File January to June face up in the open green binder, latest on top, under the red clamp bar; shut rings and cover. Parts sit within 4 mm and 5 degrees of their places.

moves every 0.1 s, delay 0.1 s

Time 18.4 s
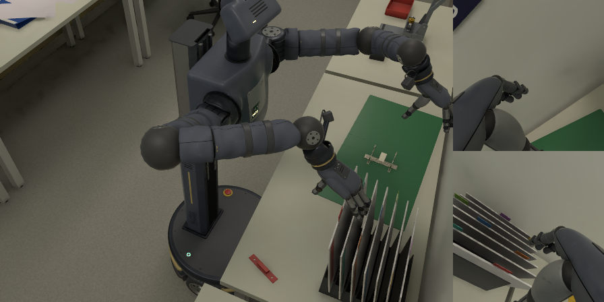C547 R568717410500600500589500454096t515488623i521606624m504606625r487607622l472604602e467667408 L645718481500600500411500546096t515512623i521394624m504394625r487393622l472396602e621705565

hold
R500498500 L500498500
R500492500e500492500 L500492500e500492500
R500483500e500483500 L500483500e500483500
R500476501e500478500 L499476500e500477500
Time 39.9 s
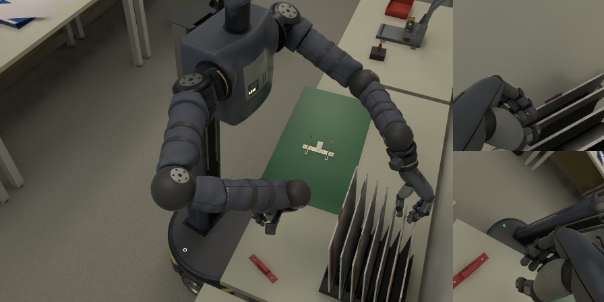C547 R529763424522598504419516557017t515531625i521563626m504563625r488563622l473565609e472682392 L620745418479594474413494549012t515467624i521439625m504440625r488439622l472437609e609717522

hold
hold
L500505500
L500511500
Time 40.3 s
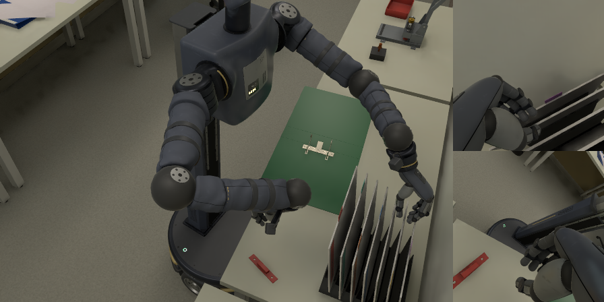C547 R529763424522598504419516557017t515531625i521563626m504563625r488563622l473565609e472682392 L620746418479594473413495549012t515467624i521439625m504440625r488439622l472437609e609717523

L500519500
L501524500
L502524500
L502520500t500496500i500504500m500504500r500505500l500505500
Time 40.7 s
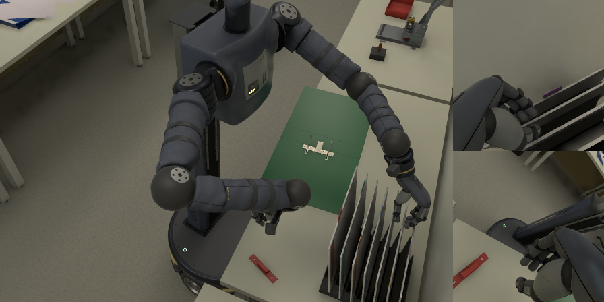C547 R529763424522598504419516557017t515531625i521563626m504563625r488563622l473565609e472682392 L620753418479594473413495549012t515467624i521439625m504440625r488439622l472437609e608721523

L500514500t500496500i500505500m500505500
L499508500t500495500i500505500m500505500r500506500l500506500
Lt500496500i500499500m500499500r500506500l500506500
Lt500496500r500501500l500505500
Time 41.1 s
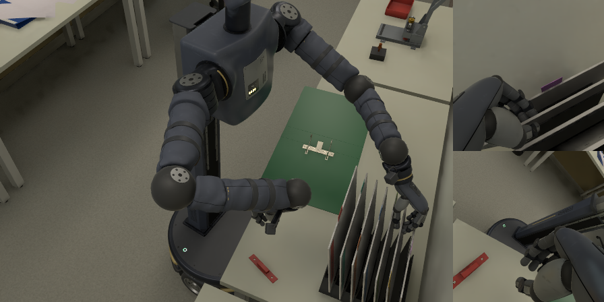C547 R529763424522598504419516557017t515531625i521563626m504563625r488563622l473565609e472682392 L621759418479594473413495549005t515462624i521443626m504443626r488443622l472442609e606723524

Lt500496500
Lt501488495i500509497m500505498r500504498
Lt503476488i499517494m501509496r501505498
L499496502500502499500t505467481i499521491m501512495r501507497l501503499
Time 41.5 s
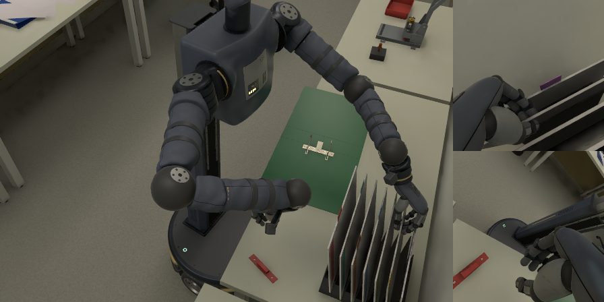C547 R529763424522598504419516557017t515531625i521563626m504563625r488563622l473565609e472682392 L621759418479594473413495550002t515459624i521442625m504442625r487443622l472446609e606724524

L498490505499503497500
L499480510497505494500e512496515
L500472518496507492500l501500500e517494523
L504469529495506492500r500504499
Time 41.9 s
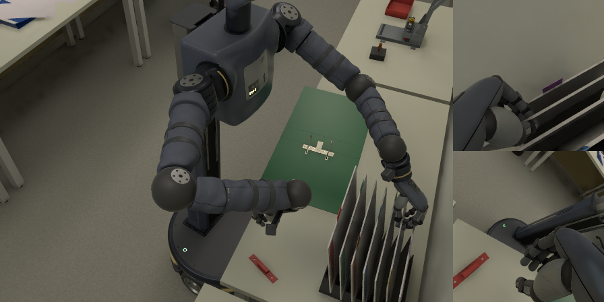C547 R529763424522598504419516557017t515531625i521563626m504563625r488563622l473565609e472682392 L621756419482594472416500554000t515458623i516444625m504444625r488446621l473449609e609723527

L509470538496504492500
L515476548497502494500t503468482i503520491r500502500l500501500
L519481555497500496500
L522486558498499498500e513497559
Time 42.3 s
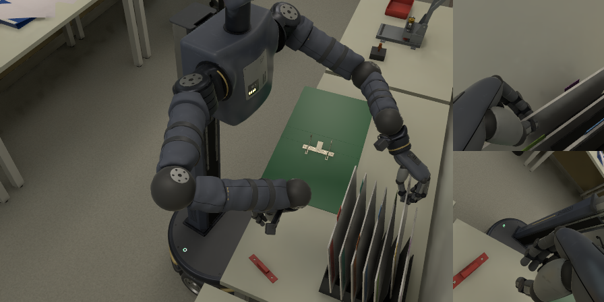C547 R529763424522598504419516557017t515531625i521563626m504563625r488563622l473565609e472682392 L625744434492594468420513559000t516457623i518444625m504445624r487448621l473448609e617722543

L523490559499500499500e510492559
L524493559t500468482i497519491m500507497r501503499l500499500e505492560
L525495558e501490560
L525495558e497487559
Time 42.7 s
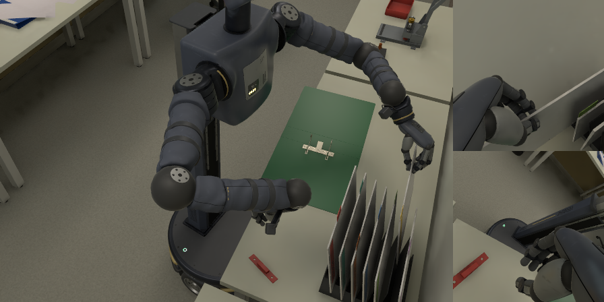C547 R529763424522598504419516557017t515531625i521563626m504563625r488563622l473565609e472682392 L635740459495594465420517558000t519458623i522444625m504446624r488448621l473449609e621720569

L524495558t499469482i499521490r500501500e493484557
L520494556501502499500t499470483i500523490r500502499
L514493552502504498500
L503490543503509495500
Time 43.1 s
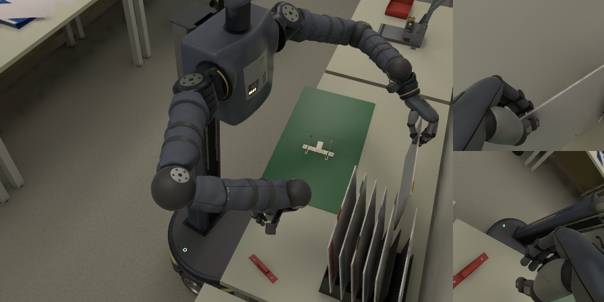C547 R529763424522598504419516557017t515531625i521563626m504563625r488563622l473565609e472682392 L646738484495594466421517559000t518456623i521443626m504446624r488450621l473448609e619714593

L491488534505513492500t498471484i501524489r500502499l500501500
L480485524507517488500
R500499500500500501500 L472484516507520486500
R504497505500502502500 L468487510506521488500
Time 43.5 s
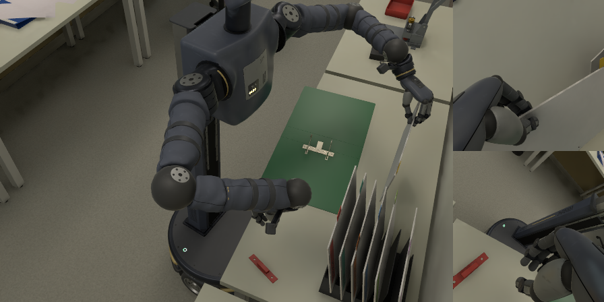C547 R529763424522598504419516557017t515531625i521563626m504563625r488563622l473565609e472682392 L643733500501596473435521573000t518455623i518442626m504446624r488451620l473449609e613706609

R510493511500504502500 L466492507505521493500t497473484i501525488l500499500
R519488522500506504500 L464499504502522501500
R528482532500509507500 L463505502500523508500
R535477541500512509500e551487505 L463511501498522514500
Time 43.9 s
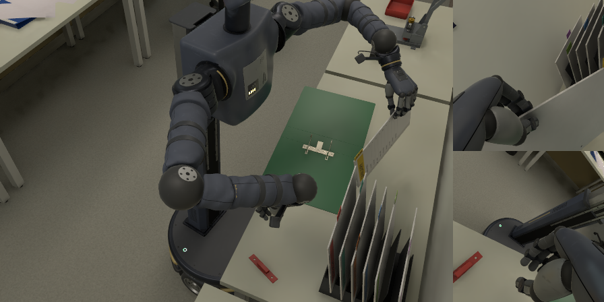C547 R532761427519598503421513560017t515531625i521563626m504563625r488563622l473565609e478680392 L631729503506598479460522589000t518455623i519442626m504446624r488451620l473449609e611701615

R539475546500514509500e556486510 L465514500496521518500t496473485i499524489r501504498l500501500
R540474548500514509500e555486514 L468515499495518518500
R539473549501514509500e553489518 L473513498496515516500
R538473549501514509500e551490522 L481510498497510512500
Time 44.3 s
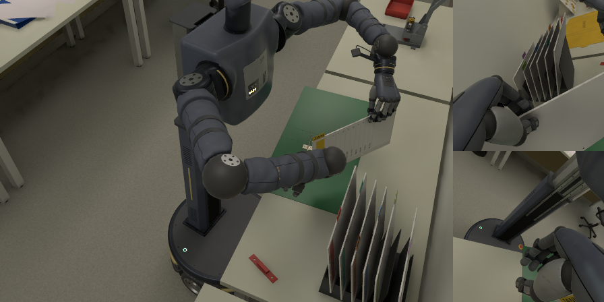C547 R549750447504600500434503575017t515531625i521563626m504563625r488563622l473565609e502675396 L613735503476594477488521597000t518456623i521443626m504446625r488450621l473449609e609703616

R538474549501514509500e548489525 L489506498498506508500t495472484i498522489l500499500
R537474549500514509500 L495502499499503504500
R537475550501514509500 L498500500500501502500
R537475550501514509500 Lt495473485i499523489
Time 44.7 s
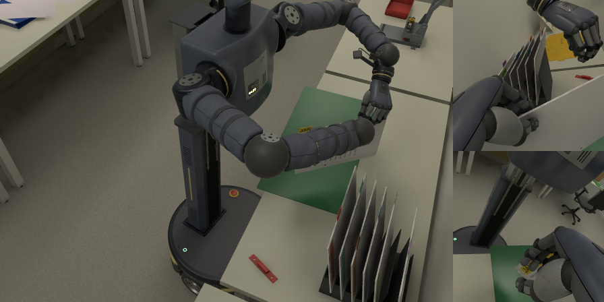C547 R565739468490599501451494587017t515531625i521563626m504563625r488563622l473565609e523670407 L606738503462590478496522597000t517456623i521443626m504446625r488450621l473449609e610706614

R536476549501513508500
R532479545501511507500
R527483539501510506500
R520487528501507505500 Lt494473485l500501500
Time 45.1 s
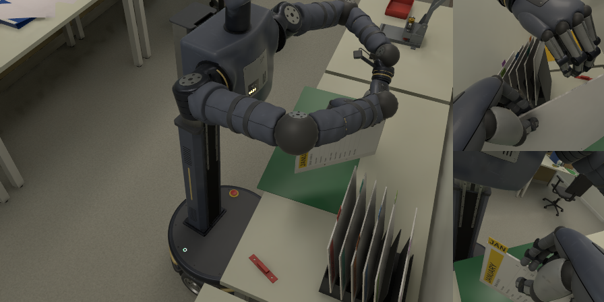C547 R579728489478597505469488594017t515531625i521563626m504563625r488563622l473565609e539668421 L606738503462590478496522597000t517456623i520443626m504446625r488450620l473448609e610706614

R512492517501504503500
R505497507
hold
hold
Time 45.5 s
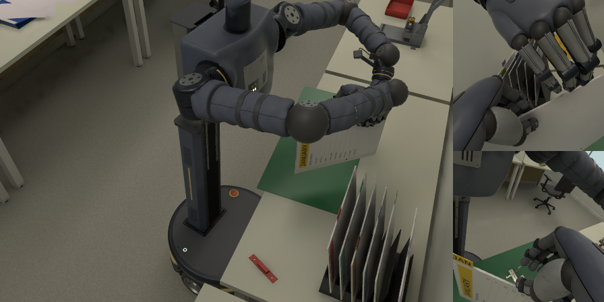C547 R585725498473596508476485596017t515531625i521563626m504563625r488563622l473565609e545668428 L606738503462590478496522597000t517456623i520443626m504446625r488450620l473449609e610706614

Lt493474486i499524489r501505498l500499500
R500501500
R500505499502500499500
R500512497504499498500 Lt493473485i498522489m501506497r501506497
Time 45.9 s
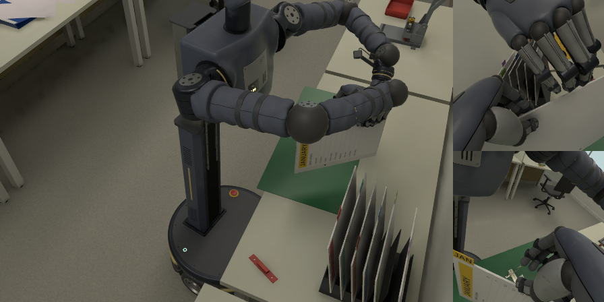C547 R585725498473596508476485596017t515531625i521563626m504563625r488563622l473565609e545668428 L606738503462590478496522597000t517457623i522443626m504446625r488449621l473448609e610706614

R501519494505498498500
R501524493506497498500
R501525496505498498500
R501521499t500506500i500494500m500495500r500495500l500496500
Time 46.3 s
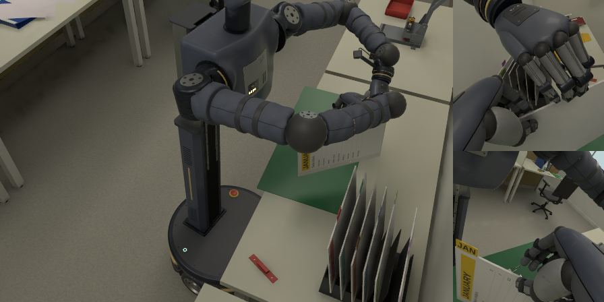C547 R586732496475596514473479594017t515531625i521563626m504563625r488563622l473565609e544675425 L606738503462590478496522597000t515458623i519444626m505446625r488450621l473448609e610706614

R501515501l500495500
R501511501t500507500i500493500m500494500r500494500l500495500
Rt500506499i500492499m500494499r500494500l500495500 Li500523488r500505497l500501500
Rt500506499i500497499m500494499r500494500l500495500
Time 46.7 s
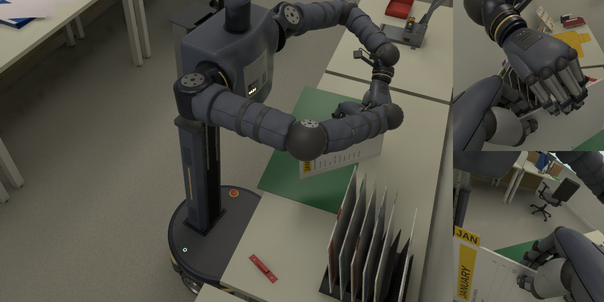C547 R587739496476596516473477594006t515537625i521557626m504558626r488558622l472561609e545680425 L606738503462590478496522597000t515457623i519444626m505446624r489450620l473448609e610706614

Rt500504500i500499499m500495500r500495500l500495500
Rt500508497i499494498m500499499r500494500l500493500
R499500500t502522491i499485495m500496497r500496498 Lt495472485i499522489m500505497r501504498l500499500
Rt504534482i498479491m501492495r501493497l501497499
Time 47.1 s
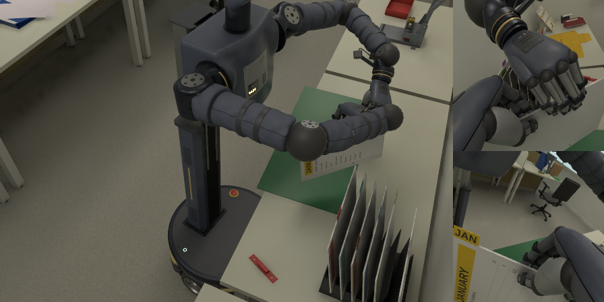C547 R587740496476596516473477593001t515539625i521556626m504554626r487553623l472555610e545680425 L606738503462590478496522597000t515458623i521444625m505446624r488451620l473449609e610706614

Rt505537479i498478490m501491495r501493496l502496499
Li500524488
Rt504536480l501497499
Ri497478489r502493497l502496499 L500500501t498478489i500520490m500504498r501504498l500501500
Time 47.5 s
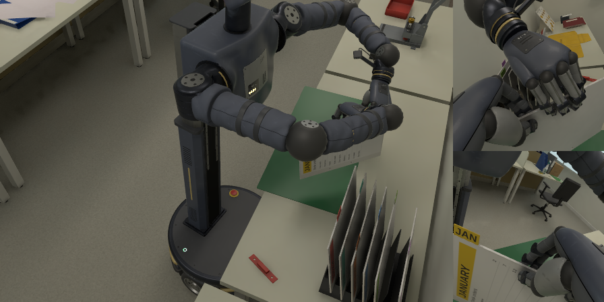C547 R587740497476596516472478593000t516541624i522554626m505554625r487552622l472553610e545680425 L606738503462590478496522597000t514457623i519443625m504446624r488450620l473448609e610706614

Lt498491496i500508497m500502499r500502499l500501500
L500499501500501500500t499500500i498500500m500499500r500499500l500499500
L500496501t499501500i496498500m500498500r500498500l500497500
L502492501500500500500t499503500i498498500m500497500r500497500l500495500
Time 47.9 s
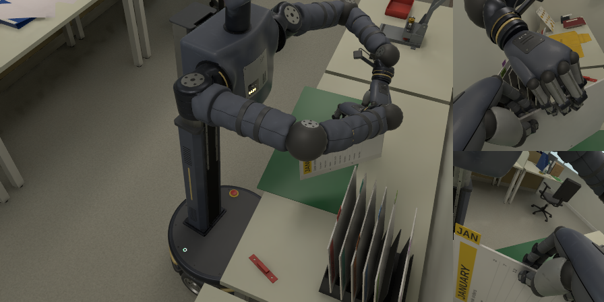C547 R586740497476596516472478593000t516541624i521554626m505553625r487552622l472553610e545680425 L606738503462590478496522597000t515459623i522442626m504445624r488449620l473449609e610706614

L504484502t500504500i499497499m500496500r500496500l500495500
R500499499500500500500 L507478504501499500500t500510500i499493499m500492500r500489501l500491500
R498497500500498501500 L510475507501498500500t500509501i500494499m500491500r500489500
R495495501499496501500 L511477512502497500500t500507501i501497500r500491500l500492500
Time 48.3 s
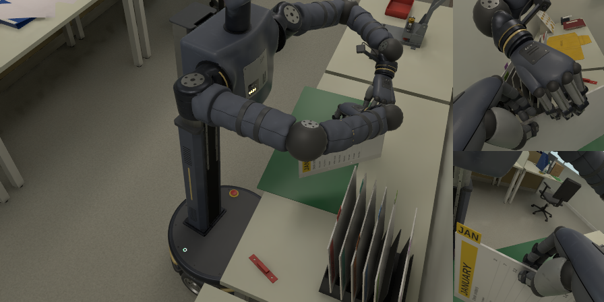C547 R586740496476596516472478593000t516541624i521554626m505553624r487551622l472552610e545680425 L608732503462590478496522597010t515463623i519437625m504439625r488442621l473442609e610705614

R488492501497491502500 L511484518502496501500i501501500m500499500l500494500
R482488501495485503500 L511491522503495501500t501502500i501502500r500499501
R476484502493479503500 L510497525504494501500
R473483503492475502500 L508502527504493501500r500501500
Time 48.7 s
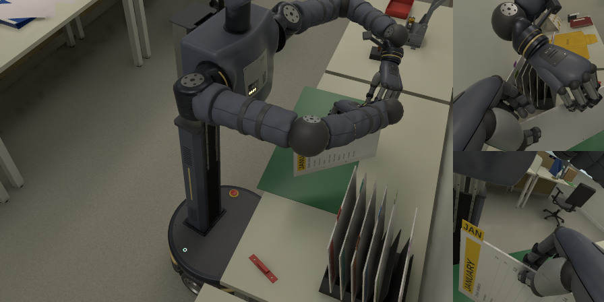C547 R583738496472596510463479591000t516541624i520555626m505553624r488549621l474550609e547678428 L612725509462590479491519598021t514470624i520435625m504434625r488434621l473434609e608699619

R471485502492473502500e508489517 L504510528505492501500
R472486501493473501500e507499513 L501518529506491501500
R475487500494473498500t503535480i499477489m500493497r500497498l499499500e507507510 L497528530506490502500
R479488499495473497500e506507509 L494535531506489502500
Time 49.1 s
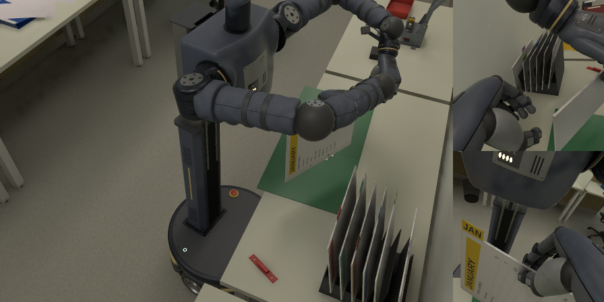C547 R570731496470594486430488570000t516541624i520555626m505553624r488549621l474549609e550673434 L616729522463591481478511597021t515471624i521435625m504435625r488435621l473433609e599691628

R483489498497473495500e505501509 L492538532507489502500
R487489498498473494500 L491540533507489501500
R491489496499473492500 L491540533507488501500e481480509
R495490494500473491500e498480506 L491540532507488502500e485484507
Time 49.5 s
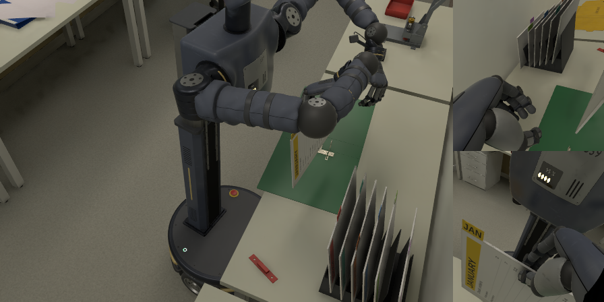C547 R563726495486595472407497537000t516541624i520555626m504553625r487550621l472549609e552674438 L613745536464592484462502592021t515471624i521435625m504435625r488435621l473433609e589680635

R499490493502474490500e496480502 L492539529507489502500
R503490491503475489500e494483497 L492540526507489501500
R506491490504475489500e490478494 L493538518507490501500
R508491489505475488500e487478491 L494537509506491501500
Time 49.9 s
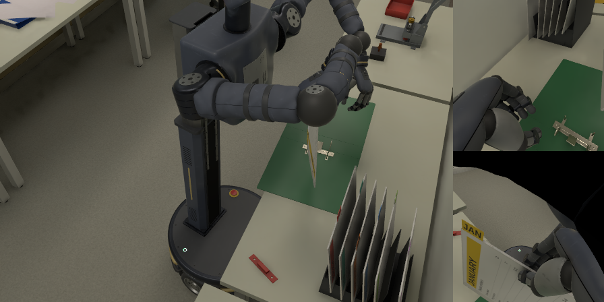C547 R563722492511596473401511499000t516541624i520555626m504553625r487550621l472549609e551666439 L610762549464592486447492584021t515471624i521435625m504435625r488435621l473433609e585674637

R511492489507476487500e488493483 L494535500505492501500
R514493488508477487500 L494533493504493501500
R516495487508477487500 L496530490504494501500
R517496487509477487500 L497526490504494500500
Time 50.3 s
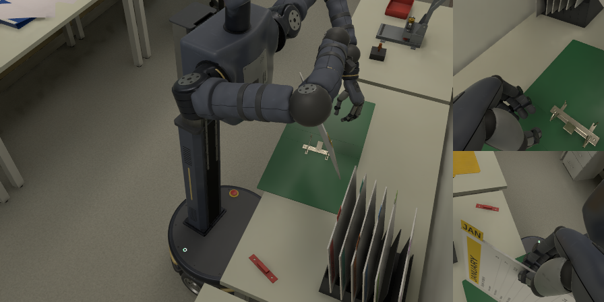C547 R569719488536593490411531466000t516541624i520554626m504553625r487550621l472549609e546662433 L607777550464592489437485576021t515471624i521435625m504435625r488435621l473433609e591680634

R518497487510478486500 L498518493503495500500
R519499487511478486500 L499511495
R519502487512478486500 L499505497
R520504487512479486500 L500502499
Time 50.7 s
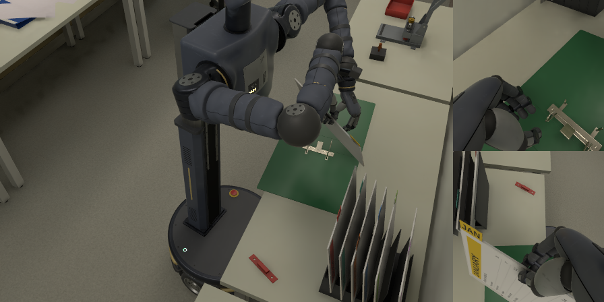C547 R578717484553583518435553446000t516541624i520554626m504553625r487550621l473549609e538666420 L606786547464593490433481571021t515471624i521435625m504435625r488435621l473433609e594689632

R519508488513480486500t502535481i499477489l500501500
R518512489514480486500
R516519491516481485500
R512527493517482485500
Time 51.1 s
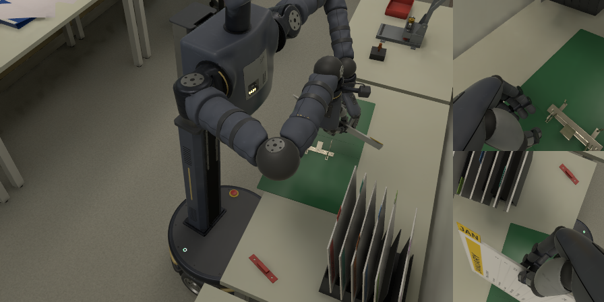C547 R586720480558565549466574442000t515540624i521553626m504553625r487551621l473549609e526679407 L606786547464593490432481571021t515471624i521435625m504435625r488435621l473433609e595690632

R505537497517485486500t503537480i498480490m500494497r502495498l500499500
R499545500517488486500
R492552505516492488500e459550492
R485557509514496489500e460546497
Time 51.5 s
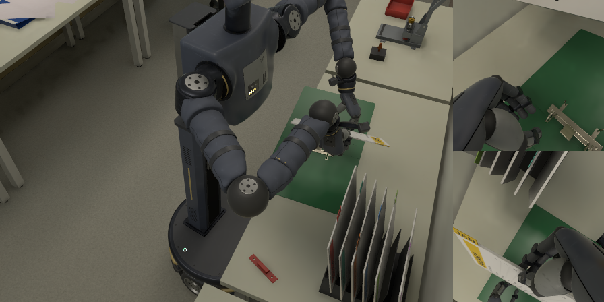C547 R590732479555541572492589455000t515539625i521552625m504553624r487551622l472549609e509700398 L606786547464593490432481571021t515471624i521435625m504435625r488435621l473433609e595689632

R479560512513500491500
R476561513511503493500
R477559514509505494500
R479556514508506495500
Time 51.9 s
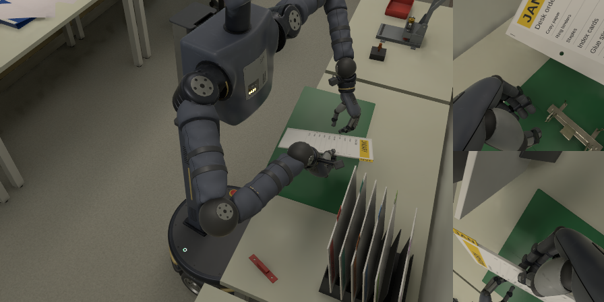C547 R582758483557516580510596474000t515539625i522552625m504553624r488552622l472549609e493720399 L606786547464593490432481571021t515471624i521435625m504435625r488435621l473433609e595689632

R483549511506506496500i498482491r500496498l501500500
R487539508504505498500
R493526505502503499500
R498515502t504537479i500480490r501495498e498506504
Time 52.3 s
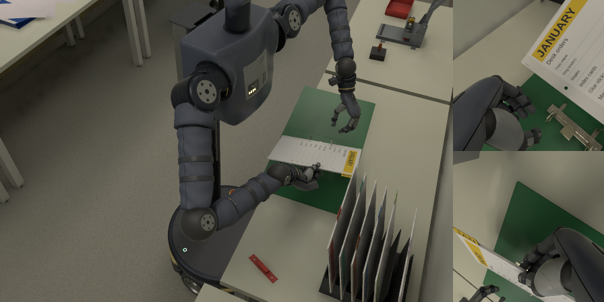C547 R575779488564506577514597481000t514540625i519553625m504553624r487552622l473549609e481736407 L606786547464593490432481571021t515471624i521435625m504435625r488435621l473433609e595689632

R500506500
R500502500
hold
R499499500501500500500i499481491l499500499
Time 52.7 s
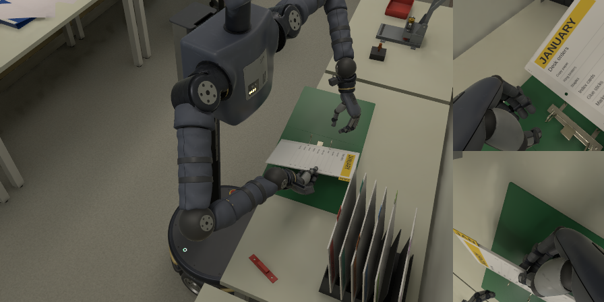C547 R575783488565505576515597481000t514539625i520552625m504553624r487552622l473549609e480738408 L606786547464593490432481571021t515471624i521435625m504435625r488435621l473433609e595690632

R500499500
hold
hold
R500501501502500501500
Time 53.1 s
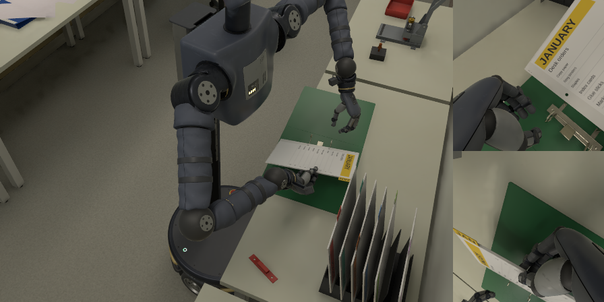C547 R575783488565505576515597481000t514540624i520553625m504553624r487552622l472549608e480738408 L606786547464593490432481571021t515471624i521435625m504435625r488435621l473433609e595690632

R499502501503501502500
R499504501504501504500
R500506501505502505500
R501508501505502505500
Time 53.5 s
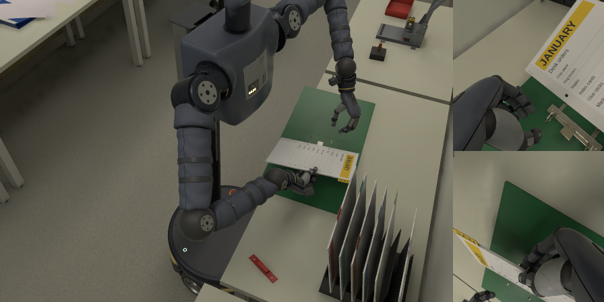C547 R575784488565505576511598484000t514540624i520553625m504553624r487552622l472549608e481738408 L606786547464593490432481571021t515471624i521435625m504435625r488435621l473433609e595690632

R500508501504501504500
R500508501
R499509500t505537479m500495498l501500500
R499510500
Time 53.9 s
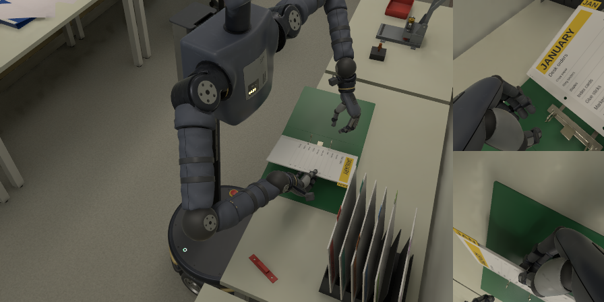C547 R575787489566505575506599489000t514540624i520553625m504553624r487552622l472549608e483738409 L606786547464593490432481571021t515471624i521435625m504435625r488435621l473433609e595690632

R500510500
R500508500
R500505500
hold
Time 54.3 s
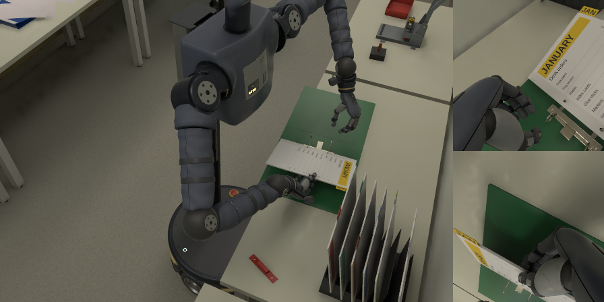C547 R575792489566505575505599489000t514540624i520553625m503553624r487552622l473550609e483739410 L606786547464593490432481571021t515471624i521435625m504435625r488435621l473433609e595690632

hold
hold
R499503500
R500507499500500500500t504529486i500485494m501496498r501496498
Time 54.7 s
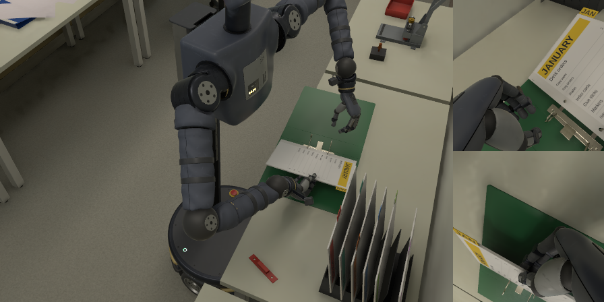C547 R575792489566505575505599489000t514540624i520553625m503553624r487552622l473550609e483740410 L606786547464593490432481571021t515471624i521435625m504435625r488435621l473433609e595690632

R500511498498499502500t501510496i500495498m500499499r500499499
R500514498495498504500t500499500i499501500m500501500r500501500l500501500
R500514497489496508500t499498500i498502500m499502500r500502500l500502500
R501512498485494512500t499498500i499503500m500503500r500504500l500504500e529491497 L500499499t500497500i500503500m500503500r500503500l500503500
